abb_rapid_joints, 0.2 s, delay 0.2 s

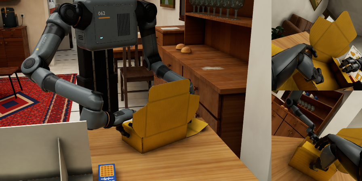R joints 17 45 -31 85 121 -67 -89, 463 -125 74, -5 56 -83, 1 83 56, 55, tips 17 11 123, 27 81 125, 6 84 125, -13 41 66. L joints -11 13 -10 96 90 -44 -1, 474 68 63, 0 -97 -23, -100 -2 7, 25, tips 19 -18 107, 27 -75 109, 6 -44 73, -13 -41 66. Torso joints 764. Base. Camera 1414 -720 589, -80 52 -30, 55 84 -3
T_ROB_R: MoveAbsJ [17.1,44.7,-31.2,85.4,121.3,-67.1,-89.4], vmax, fine, tool0;
T_ROB_R: g_MoveTo 55.3;
T_ROB_R: Set_thumb [17.0,10.8,123.3];
T_ROB_R: Set_index [26.7,81.4,124.6];
T_ROB_R: Set_middle [5.6,83.8,125.0];
T_ROB_R: Set_ring [-13.1,40.5,66.3];
T_ROB_L: MoveAbsJ [-10.9,13.2,-9.7,96.2,89.8,-43.9,-0.9], vmax, fine, tool0;
T_ROB_L: g_MoveTo 25.2;
T_ROB_L: Set_thumb [18.9,-17.5,107.5];
T_ROB_L: Set_index [26.5,-74.7,108.6];
T_ROB_L: Set_middle [5.6,-43.6,73.2];
T_ROB_L: Set_ring [-13.2,-40.7,65.6];
Set_torso [763.8];
Set_base [0.0,0.0,0.0];

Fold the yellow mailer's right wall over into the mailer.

T_ROB_R: MoveAbsJ [21.1,50.3,-40.8,97.8,103.5,-56.4,-73.4], vmax, fine, tool0;
T_ROB_R: g_MoveTo 43.8;
T_ROB_R: Set_thumb [17.1,18.9,123.3];
T_ROB_R: Set_index [26.7,77.2,124.6];
T_ROB_R: Set_middle [5.6,79.5,124.1];
T_ROB_R: Set_ring [-13.1,40.5,64.8];
T_ROB_L: MoveAbsJ [-10.7,13.0,-9.2,94.9,90.9,-44.4,-1.8], vmax, fine, tool0;
T_ROB_L: g_MoveTo 24.7;
T_ROB_L: Set_thumb [17.3,-18.5,107.2];
T_ROB_L: Set_index [26.3,-74.6,108.5];
T_ROB_L: Set_middle [5.6,-43.8,72.7];
T_ROB_L: Set_ring [-13.2,-40.7,65.3];
